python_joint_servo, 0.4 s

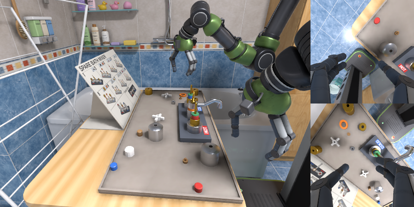R joints -18 14 115 -33 -101 -139, 536 -138 199, 0 -1 -100, -79 61 -1, 63, tips 0 -40 146, 12 39 147, -12 39 147. L joints 27 -10 132 42 -107 119, 380 294 143, 0 0 -100, 61 -79 0, 74, tips 0 46 145, 12 -45 146, -12 -45 147. Torso joints 651. Base. Camera 567 650 406, 11 -90 -43, -99 -11 -3
right.servo_j([-0.310, 0.241, 2.005, -0.578, -1.761, -2.425])
right.gripper.move(0.063)
right.move_thumb(0.000, -0.040, 0.146)
right.move_index(0.012, 0.039, 0.147)
right.move_middle(-0.012, 0.039, 0.147)
left.servo_j([0.470, -0.168, 2.296, 0.726, -1.873, 2.077])
left.gripper.move(0.074)
left.move_thumb(0.000, 0.046, 0.145)
left.move_index(0.012, -0.045, 0.146)
left.move_middle(-0.012, -0.045, 0.147)
torso.move(0.651)
base.move(0.000, 0.000, 0.000)

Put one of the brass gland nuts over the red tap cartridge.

right.servo_j([-0.096, 0.415, 1.654, -0.562, -1.607, -2.338])
right.move_thumb(0.000, -0.041, 0.146)
right.move_index(0.012, 0.040, 0.147)
left.servo_j([0.470, -0.169, 2.298, 0.727, -1.873, 2.076])
left.move_middle(-0.012, -0.046, 0.146)
